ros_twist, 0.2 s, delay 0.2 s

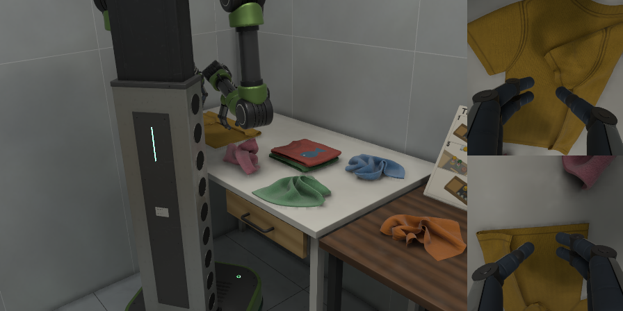R 346 -72 862, 0 0 -100, -82 58 1, 30, tips 0 -24 145, 12 23 147, -12 23 147. L 505 148 883, 0 0 -100, 87 -49 0, 30, tips 0 24 146, 12 -23 146, -12 -23 146. Base. Camera -1365 -681 1479, 87 31 -38, 32 -95 -5

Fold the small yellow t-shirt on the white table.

right_twist: {linear: {x: -0.059, y: 0.067, z: -0.030}, angular: {x: 0.00, y: 0.00, z: 0.04}}
right_gripper: {position: 0.028}
right_thumb: {thumb_x: 0.000, thumb_y: 0.006, thumb_z: 0.000}
right_index: {index_x: 0.000, index_y: 0.000, index_z: 0.000}
right_middle: {middle_x: 0.000, middle_y: -0.007, middle_z: 0.000}
left_twist: {linear: {x: -0.108, y: 0.105, z: -0.036}, angular: {x: 0.00, y: 0.00, z: 0.23}}
left_gripper: {position: 0.029}
left_thumb: {thumb_x: 0.000, thumb_y: 0.000, thumb_z: 0.000}
left_index: {index_x: 0.000, index_y: 0.000, index_z: 0.000}
left_middle: {middle_x: 0.000, middle_y: 0.000, middle_z: 0.000}
cmd_vel: {linear: {x: 0.000, y: 0.000}, angular: {z: 0.00}}
